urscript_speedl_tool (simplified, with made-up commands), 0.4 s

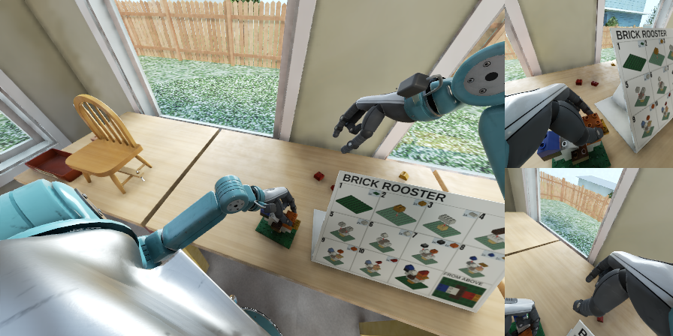R 210 239 322, -37 93 1, 2 0 100, 27, tips 15 18 125, 16 75 126, 6 43 74. L 117 468 249, 55 77 -33, -47 -5 -88, 16, tips 16 -25 125, 16 -66 126, 7 -45 62. Base. Head 36 46. Camera 585, 0 72 69, 100 0 0

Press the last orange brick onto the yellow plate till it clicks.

right: speedl(in_tool([0.000, 0.000, 0.000, 0.00, 0.00, 0.00]), a=5)
right: rq_move(185)
right: set_thumb([0.000, 0.000, 0.000])
right: set_index([0.000, 0.000, 0.000])
right: set_middle([0.000, 0.000, 0.000])
left: speedl(in_tool([-0.008, -0.001, 0.009, 0.00, -0.01, -0.01]), a=5)
left: rq_move(254)
left: set_thumb([0.000, 0.000, 0.000])
left: set_index([0.000, 0.000, 0.000])
left: set_middle([0.000, 0.000, 0.000])
set_base([0.000, 0.000, 0.000])
set_head([0.00, 0.00])
